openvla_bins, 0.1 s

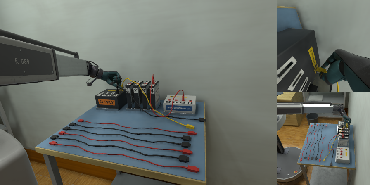R -111 -34 1017, 75 64 -17, 46 -31 83, 0, tips 12 39 122, 16 61 122, 7 33 70, -8 29 64, -18 31 56. Base. Camera 386, -9 -95 -31

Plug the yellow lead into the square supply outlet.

130 129 128 128 128 128 0 128 128 128 128 128 128 128 128 128 128 128 128 128 128 128 128 128 128
